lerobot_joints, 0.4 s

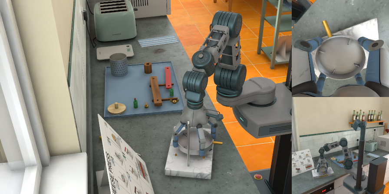R joints -13 -35 7 113 0 60 43, 447 283 987, 0 -1 -100, 100 9 0, 133, tips 0 -75 158, 76 0 158, 0 76 158, -76 0 158. Torso joints 596. Base. Camera 767 1416 1927, -11 -84 -53, -99 16 -6
{"j1.pos": -12.7, "j2.pos": -35.4, "j3.pos": 7.4, "j4.pos": 112.9, "j5.pos": 0.4, "j6.pos": 60.0, "j7.pos": 42.6, "grip.pos": 83, "thumb_x.pos": 0.0, "thumb_y.pos": -75.4, "thumb_z.pos": 157.6, "index_x.pos": 75.7, "index_y.pos": 0.0, "index_z.pos": 158.2, "middle_x.pos": 0.0, "middle_y.pos": 76.1, "middle_z.pos": 158.2, "ring_x.pos": -75.9, "ring_y.pos": 0.0, "ring_z.pos": 158.2, "t1.pos": 595.5, "forward.pos": 0.0, "left.pos": 0.0, "turn_left.pos": 0.0}

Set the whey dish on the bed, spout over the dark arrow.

{"j1.pos": -11.8, "j2.pos": -34.8, "j3.pos": 8.4, "j4.pos": 112.2, "j5.pos": 0.5, "j6.pos": 59.4, "j7.pos": 40.9, "grip.pos": 73, "thumb_x.pos": 0.0, "thumb_y.pos": -44.5, "thumb_z.pos": 157.6, "index_x.pos": 27.6, "index_y.pos": 0.0, "index_z.pos": 154.1, "middle_x.pos": 0.0, "middle_y.pos": 27.4, "middle_z.pos": 154.1, "ring_x.pos": -27.8, "ring_y.pos": 0.0, "ring_z.pos": 154.1, "t1.pos": 595.6, "forward.pos": 0.1, "left.pos": 0.0, "turn_left.pos": 0.0}
